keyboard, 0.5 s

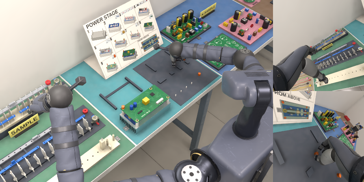R 214 1316 1349, 0 100 0, 29 0 96, 2, tips 15 35 124, 16 59 125, 6 44 73, -10 40 64, -21 39 58. L -287 980 741, 0 100 0, 77 0 -64, 96, tips 15 12 123, 21 -106 124, 4 -106 125, -13 -107 122, -28 -104 102. Base. Camera 1333, 1 75 66, 100 -1 0

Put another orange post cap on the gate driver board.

R> a2 r44 s3 q11 x2 thumb 0 2 -1 index 1 -2 0 middle 0 0 -4 ring 0 0 -4 little 0 0 -2
